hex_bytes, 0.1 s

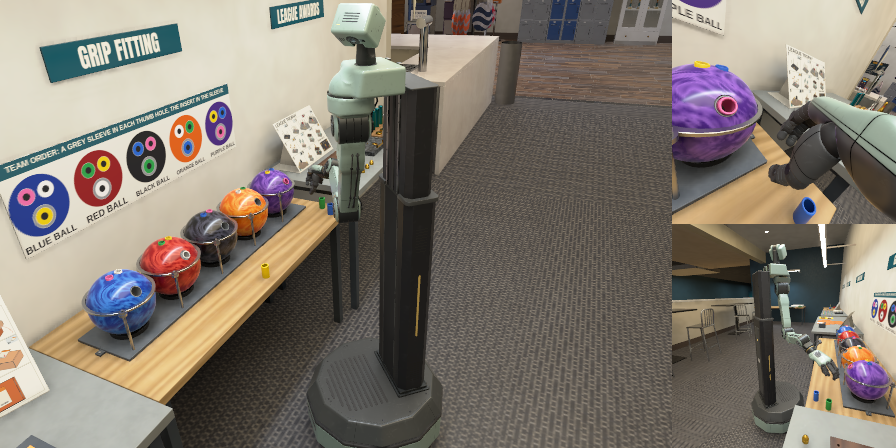R -156 958 2157, -38 90 22, -14 -29 95, 45, tips 19 24 149, 31 88 150, 8 88 150, -13 49 79. Base. Camera 1100, -2 48 88, 100 4 0

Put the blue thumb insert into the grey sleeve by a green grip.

7387DF8348877528319C4800800800800800800800800800800800800800800800
